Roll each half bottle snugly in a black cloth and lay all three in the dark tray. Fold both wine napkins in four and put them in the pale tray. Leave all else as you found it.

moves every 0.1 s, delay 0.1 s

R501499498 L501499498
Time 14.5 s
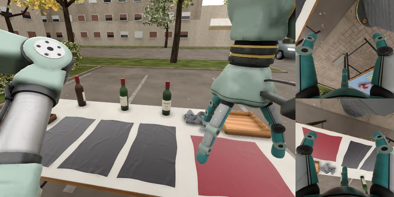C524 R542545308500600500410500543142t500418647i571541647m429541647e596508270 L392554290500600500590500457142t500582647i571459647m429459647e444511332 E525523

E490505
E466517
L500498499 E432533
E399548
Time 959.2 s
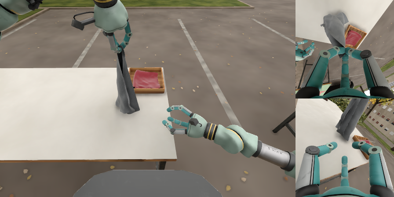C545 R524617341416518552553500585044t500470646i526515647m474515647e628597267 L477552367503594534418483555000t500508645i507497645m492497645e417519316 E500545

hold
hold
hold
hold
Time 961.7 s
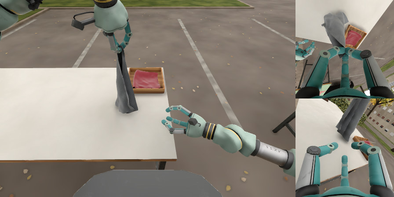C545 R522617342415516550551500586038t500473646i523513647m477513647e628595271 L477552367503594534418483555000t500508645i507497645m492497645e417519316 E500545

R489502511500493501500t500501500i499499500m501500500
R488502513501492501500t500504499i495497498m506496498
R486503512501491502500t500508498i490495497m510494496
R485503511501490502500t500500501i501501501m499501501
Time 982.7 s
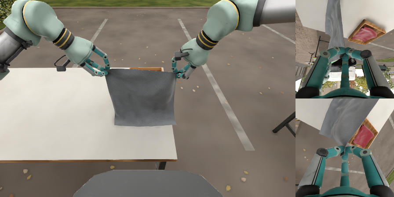C545 R531578366466590525498472596000t500490645i506505644m494504644e601509302 L460575367552582523427529562000t500508645i507497645m492497645e388558305 E500545

hold
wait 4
R501501500 L501500500
R501502502501499500500 L501502501501501501500
R501505504 L502506503
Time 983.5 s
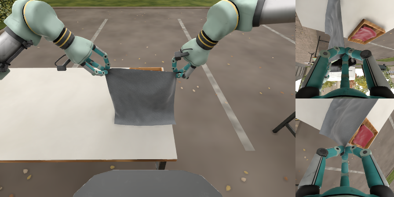C545 R532579366466590526498472596000t500490645i506505644m494504644e601510302 L460575368552582524427529562000t500508645i507497645m492497645e388558306 E500545

R501507505501499499500 L502508505501501501500
R502510507502499499500 L502510507501501501500
R502511509502498499500 L502512509502502501500
R503512511502498500500 L503513510
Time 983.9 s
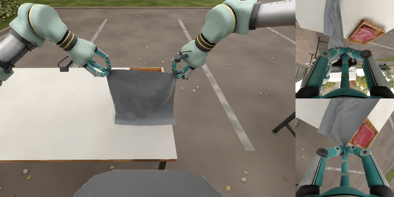C545 R532582369466590527496470595000t500490645i506505644m494504644e600512304 L461579370551582524428527564000t500508645i507497645m492497645e390559306 E500545

R502512511502498500500 L503513510503501501500
R502513511502498500500 L503512510503501501500
R502512511502498500500 L502512510
R502512511502498499500 L502512510502502501500
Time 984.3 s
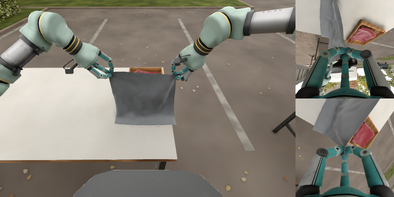C545 R533587374466590527493468595000t500490645i506505644m494504644e599516307 L461584374551582525429524566000t500508645i507497645m492497645e391562308 E500545

R502511511 L502512510502502501500
R502512511502498499500 L502512510503502501500
R502512511502498500500 L502512510
R502512511502498500500 L502512511503501501500
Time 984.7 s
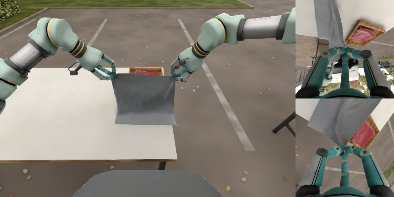C545 R533592378466590528491467594000t500490645i506505644m494504644e598520309 L462589378551582526430522568000t500508645i507497645m492498645e394564309 E500545

R502512511502499500500 L502512511502501501500
R501512511503498500500 L502512510502501501500
R501512511 L501512510503501501500
R501511511502498499500 L501512511503502501500
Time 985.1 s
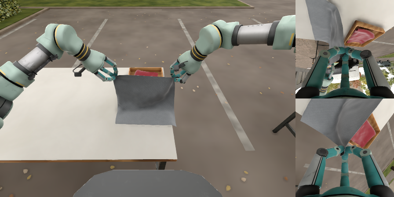C545 R534597383465589530488464593000t500490645i506505644m494504644e597525312 L463594383550582527431519570000t500508645i507497645m492498645e396566310 E500545

R501511511502498499500 L501511511503502501500
R501512511503498499500 L501511511503502501500
R501512511503498500500 L501512511503501502500
R501512511503498500500 L501513511503501502500
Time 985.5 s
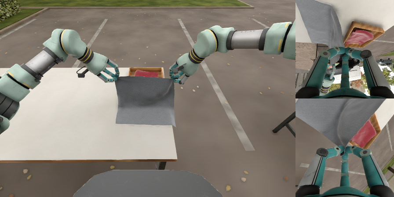C545 R534601387465588532486462591000t500490645i506505644m494504644e595529314 L463599387550582529432516572000t500508645i507497645m492498645e399568311 E500545

R501512510503497499500 L501513511503502502500
R501513509504495499500 L501513510505504502500
R500512507507493498500 L500512507508505503500
R500510501507493498500 L501510500509505504500
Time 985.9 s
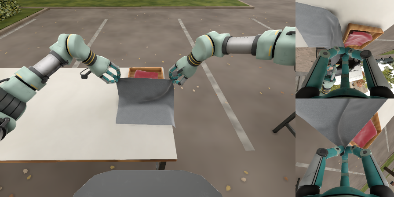C545 R534606392465587533481458589000t500490645i506505644m494504644e594534316 L463604392549581531435511575000t500508645i507497645m492498645e401571312 E500545

R501506493506494498500 L500507492508505504500
R501504484505495499500 L500504484506504503500
R500502479505495499500 L500503479506504503500
R500503478505495499500 L501503477505504502500
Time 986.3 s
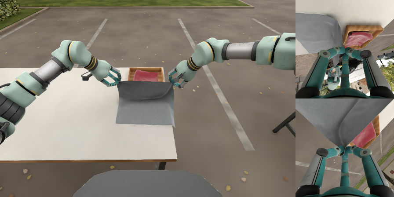C545 R535609389464585537473452584000t500490645i506505644m494504644e597534314 L463607389547580536439500579000t500508645i508497645m492498645e397574309 E500545

R500503480505495499500 L501503478505504502500
R501505482504495499500 L500505480505504502500
R501505483504496499500 L500505481505504502500
R501506483504496499500 L500507482505504502500
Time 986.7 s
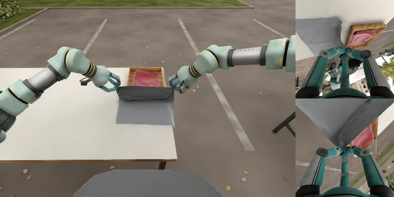C545 R535611383463584540467448579000t500490645i506505644m494504644e601533312 L463609382547579539443493582000t500508645i508497645m493498645e392576304 E500545

R500506483504496499500e504498497 L501507482505503502500
R500507483504495499500e502497498 L500508482504503502500
R500507483504495499500e503500498 L500508482504503502500
R500507483504496499500e507506497 L500508483504503502500
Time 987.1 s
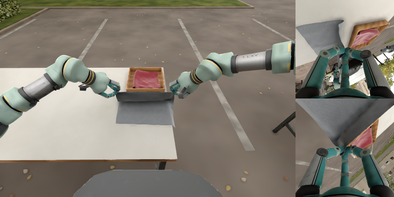C545 R535614378461582542463444574000t500490645i506505644m494504644e603531310 L463612376547578542447487584000t500508645i508497645m493498645e388579300 E500545

R500508484504496499500e509511497 L500509483505503502500
R500508484503496499500e510514497 L501509484505503502500
R500509485503497499500 L500510484504503502500
R501509485503497499500 L500510485504503502500
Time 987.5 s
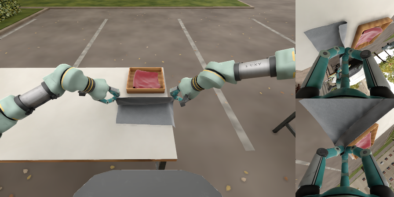C545 R535617372460581544458442570000t500490645i506505644m494504644e607535308 L463615370546577545450480585000t500508645i508497645m493498645e385581296 E500545

R500510485504497499500 L500511485503503502500
R500511486503496499500 L500511486504503502500
R500511487503496500500 L501512486504503502500
R500510488503497500500 L501511488504502502500
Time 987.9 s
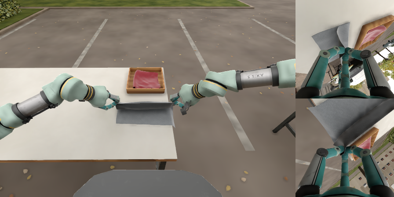C545 R535621368460579545454440565000t500490645i506505644m494504644e610539307 L463620366546576547454475585000t500508645i508497645m493498645e382584292 E500545

R501508490503498500500 L500510489503502501500
R500507491502498499500 L500507492502501501500
R500504494 L500505494501501501500
R500502496
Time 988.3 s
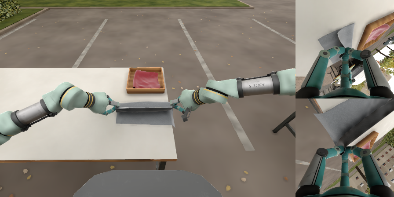C545 R535624365459578547452438562000t500490645i506505644m494504644e612543306 L463624362546575548456472585000t500508645i508497645m493498645e381586290 E500545

L500500498
hold
R500499498
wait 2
L500499499
R500498499 L500498499
R500497501 L500497501
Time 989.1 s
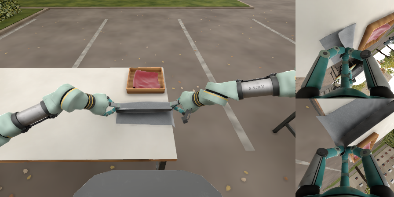C545 R535625364459578546452438562000t500490645i506505644m494504644e612543306 L463624362546575548457471585000t500508645i508497645m493498645e381586290 E500545

R500494502 L500494503
R500492504499501501500 L500491506499499499500
R500490505499502501500 L500489509
R499488508498502501500 L500487512498498499500
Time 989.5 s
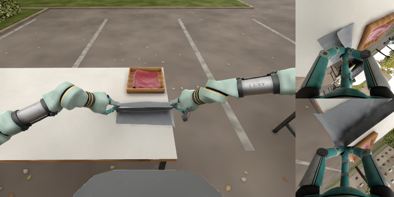C545 R535623366459578546453438563000t500490645i506505644m494504644e611541306 L463622364546575548456472585000t500508645i508497645m493498645e382585291 E500545

R499486509498502501500 L500486514497498499500
R499486511498502501500 L500485515497498499500
R499486511498503501500 L500486515498498498500
R499487511498503501500 L500487516498498498500
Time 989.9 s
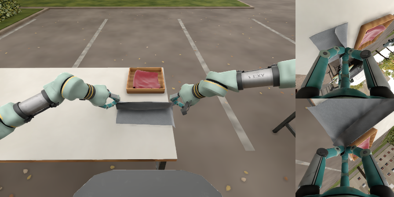C545 R534618370459579545456439566000t500490645i506505644m494504644e609537307 L463617370546576546453476585000t500508645i508497645m493498645e384582295 E500545

R499487511497503500500 L500487516497498498500
R500487511497503500500 L500487516497498499500
R499487512497503501500 L500487516497497499500
R499487513497503501500 L500488516496497498500
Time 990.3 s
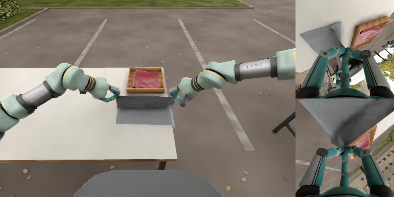C545 R534614374460581544459442570000t500490645i506505644m494504644e606532309 L463613376546577545451480585000t500508645i508497645m493498645e387580299 E500545

R499488513497504501500 L500488517496497498500
R500488514497504501500 L499489518496497498500
R500489514497504501500 L500490518496497498500
R500490514496504501500 L500492518496497498500
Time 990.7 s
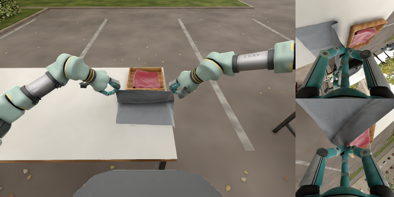C545 R534610380461582542463444574000t500490645i506505644m494504644e603531310 L463610383547578542447486584000t500508645i508497645m493498645e391577304 E500545

R499491514496503501500 L500494518496497498500
R499492515496503501500 L500495519496497498500
R499493515497503501500 L500496518496497499500
R499493514498504501500 L500497516497497499500
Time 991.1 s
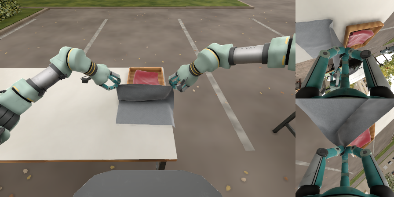C545 R534608386462583540467447578000t500490645i506505644m494504644e599532312 L463609390547579539444492582000t500508645i508497645m493498645e397575308 E500545

R500494511498503500500 L500497513498498499500
R500495508498502500500 L499498509498498499500
R500497505499501500500 L500498506
hold
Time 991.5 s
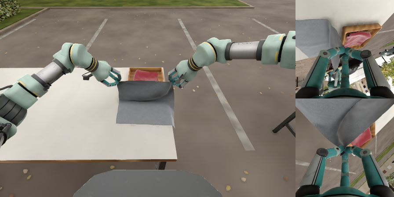C545 R534606390463584539469449581000t500490645i506505644m494504644e597533314 L463608394547580538442496581000t500508645i508497645m493498645e400574311 E500545

L500498500
hold
hold
hold
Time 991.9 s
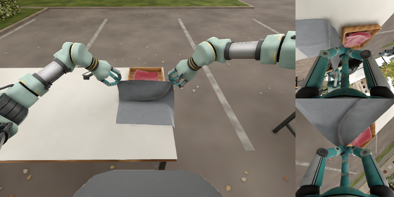C545 R534606390463584539469449581000t500490645i506505644m494504644e597533314 L463608394547580538442496581000t500508645i508497645m493498645e400574311 E500545

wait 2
R500499496 L500499497
R500500494501500500500 L500500495501501500500
R500501491501499500500 L500501492
R500503488502499500500 L500501489502501501500
